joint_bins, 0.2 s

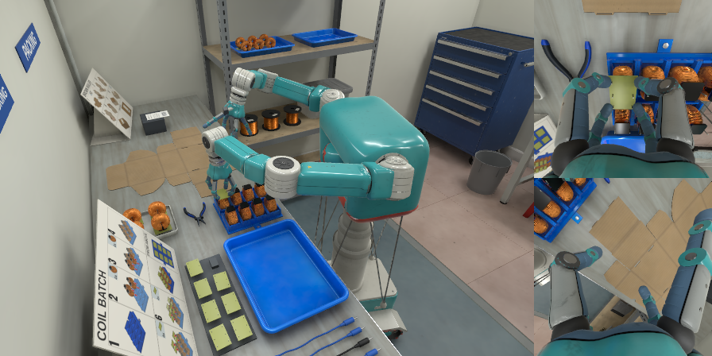R joints 89 60 -51 108 -93 95 -39, 501 -195 1008, 36 10 -93, 27 -96 0, 75, tips 0 -44 123, 96 0 108, 0 44 123, -96 0 108. L joints 99 19 -74 58 -86 92 -60, 544 11 883, 0 0 -100, -48 -88 0, 47, tips 0 29 123, 30 0 123, 0 -31 123, -30 0 123. Torso joints 322. Base. Camera 510 957 1604, -11 -81 -58, -99 15 -2

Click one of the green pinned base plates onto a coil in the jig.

128 128 128 128 128 128 128 153 128 128 128 128 128 128 128 128 128 128 128 128 126 127 127 128 127 126 128 65 128 128 128 128 128 128 128 128 128 128 128 128 128 128 128 128
